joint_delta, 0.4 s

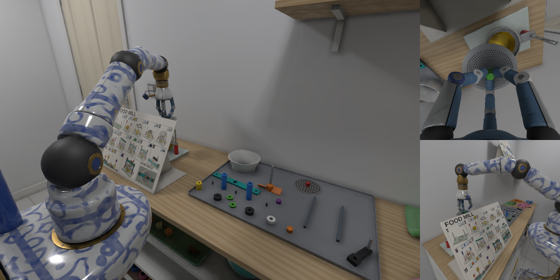R joints -27 51 4 46 -5 80 -8, 613 294 219, 6 1 -100, 79 61 6, 10, tips 0 -13 146, 12 7 146, -10 6 145. Torso joints 579. Base. Camera -95 -467 504, 76 52 -38, 57 -82 0

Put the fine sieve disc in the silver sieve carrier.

R465603504427493468509490t500515492i481487487m518490489 B500500500
